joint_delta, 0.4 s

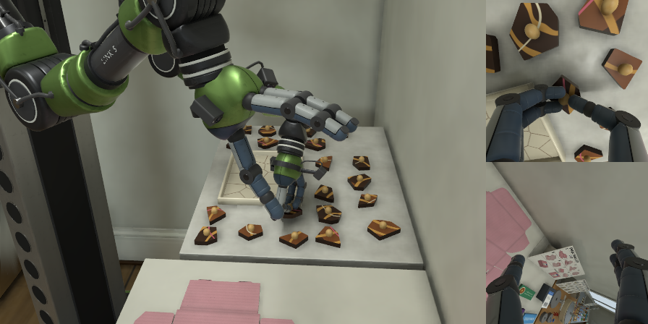R joints 1 34 92 0 -108 -1, 775 -233 418, 85 -1 -53, 53 1 85, 126, tips 0 -75 146, 12 74 147, -12 74 147. L joints 6 8 72 39 -81 84, 506 199 26, 0 3 -100, 12 -99 -3, 5, tips 0 10 128, 12 -11 130, -12 -13 131. Torso joints 796. Base. Camera 1006 -660 687, -52 71 -47, 82 57 -4

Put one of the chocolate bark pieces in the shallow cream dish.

R500499501500499500500i500500500m500500500 L564409657495484589495t500496498i500503498m500505498 B500500500
